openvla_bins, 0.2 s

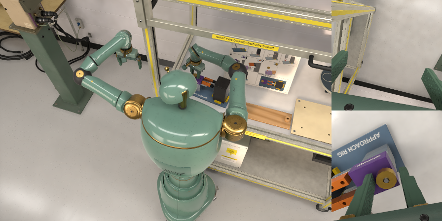R 184 -222 1803, 6 53 84, -75 -53 39, 37. L -205 -264 1669, 7 54 84, -96 -20 21, 110. Base. Camera 1539, -7 -54 -84

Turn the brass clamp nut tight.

129 128 128 128 128 127 85 128 128 128 128 128 128 255 128 128 128
